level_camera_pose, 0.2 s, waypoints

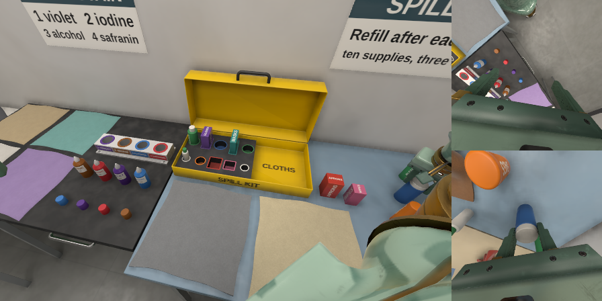R 566 490 337, 19 97 16, -63 -1 78, 42. L -418 250 171, 0 100 0, -85 0 -52, 110. Base. Head -31 46. Camera 569, 0 72 70, 100 0 0
R642622334519597516437499578042 L395562293500600500415500448110 B500500500 E500500

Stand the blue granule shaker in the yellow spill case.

R642620334519597516437499578036 L395563293
